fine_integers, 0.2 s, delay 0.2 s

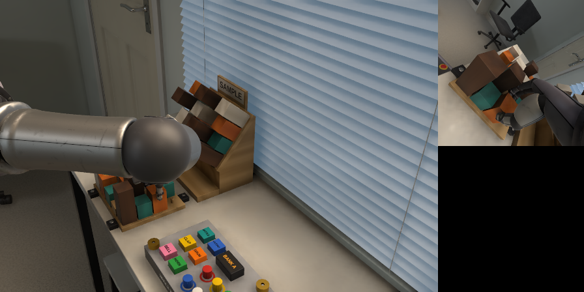R 378 -61 783, 3 1 -100, 3 100 1, 30, tips 13 17 104, 20 59 105, 5 59 105, -8 36 47. Base. Camera 49 -814 1390, 48 71 -51, 83 -56 0
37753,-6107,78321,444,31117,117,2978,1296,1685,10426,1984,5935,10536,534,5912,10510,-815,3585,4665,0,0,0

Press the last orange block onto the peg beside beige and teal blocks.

37721,-6093,78434,451,31083,140,3066,1290,1507,10431,1955,6104,10538,514,6085,10529,-812,3544,4707,-5,10,-3
